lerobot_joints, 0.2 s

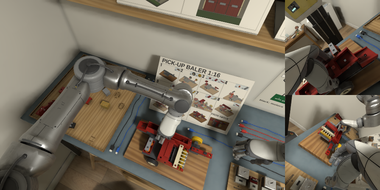R joints 58 57 -42 91 111 -86 -61, 632 -250 148, 0 1 -100, -23 97 1, 40, tips 14 23 134, 25 79 135, 6 79 135, -11 79 131. L joints 83 38 -81 94 123 -87 -99, 544 70 91, 6 3 -100, 98 20 6, 21, tips 15 -31 133, 25 -71 135, 7 -66 133, -11 -46 59. Torso joints 736. Base. Camera 274 -41 852, 42 35 -84, 61 -79 -2
{"right_j1.pos": 57.9, "right_j2.pos": 57.3, "right_j3.pos": -41.7, "right_j4.pos": 91.3, "right_j5.pos": 111.4, "right_j6.pos": -85.7, "right_j7.pos": -60.7, "right_grip.pos": 38, "right_thumb_x.pos": 14.0, "right_thumb_y.pos": 23.0, "right_thumb_z.pos": 134.3, "right_index_x.pos": 24.9, "right_index_y.pos": 78.7, "right_index_z.pos": 135.5, "right_middle_x.pos": 6.2, "right_middle_y.pos": 78.8, "right_middle_z.pos": 135.0, "right_ring_x.pos": -11.3, "right_ring_y.pos": 79.5, "right_ring_z.pos": 131.5, "left_j1.pos": 83.5, "left_j2.pos": 38.4, "left_j3.pos": -80.7, "left_j4.pos": 94.5, "left_j5.pos": 122.6, "left_j6.pos": -86.6, "left_j7.pos": -99.4, "left_grip.pos": 21, "left_thumb_x.pos": 15.4, "left_thumb_y.pos": -30.9, "left_thumb_z.pos": 133.0, "left_index_x.pos": 25.2, "left_index_y.pos": -71.1, "left_index_z.pos": 134.9, "left_middle_x.pos": 7.0, "left_middle_y.pos": -66.0, "left_middle_z.pos": 133.1, "left_ring_x.pos": -11.0, "left_ring_y.pos": -46.1, "left_ring_z.pos": 59.4, "t1.pos": 736.2, "forward.pos": 0.0, "left.pos": 0.0, "turn_left.pos": 0.0}

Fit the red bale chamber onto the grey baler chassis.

{"right_j1.pos": 57.9, "right_j2.pos": 57.3, "right_j3.pos": -41.7, "right_j4.pos": 91.3, "right_j5.pos": 111.5, "right_j6.pos": -85.8, "right_j7.pos": -60.8, "right_grip.pos": 38, "right_thumb_x.pos": 14.1, "right_thumb_y.pos": 22.8, "right_thumb_z.pos": 133.6, "right_index_x.pos": 24.8, "right_index_y.pos": 78.7, "right_index_z.pos": 134.9, "right_middle_x.pos": 6.2, "right_middle_y.pos": 79.3, "right_middle_z.pos": 135.0, "right_ring_x.pos": -11.3, "right_ring_y.pos": 79.5, "right_ring_z.pos": 131.4, "left_j1.pos": 83.8, "left_j2.pos": 38.2, "left_j3.pos": -81.1, "left_j4.pos": 94.5, "left_j5.pos": 122.3, "left_j6.pos": -86.7, "left_j7.pos": -98.2, "left_grip.pos": 20, "left_thumb_x.pos": 15.4, "left_thumb_y.pos": -31.4, "left_thumb_z.pos": 133.5, "left_index_x.pos": 25.3, "left_index_y.pos": -70.0, "left_index_z.pos": 134.8, "left_middle_x.pos": 6.9, "left_middle_y.pos": -68.6, "left_middle_z.pos": 134.0, "left_ring_x.pos": -11.0, "left_ring_y.pos": -45.7, "left_ring_z.pos": 61.9, "t1.pos": 735.8, "forward.pos": -0.1, "left.pos": 0.1, "turn_left.pos": 0.0}
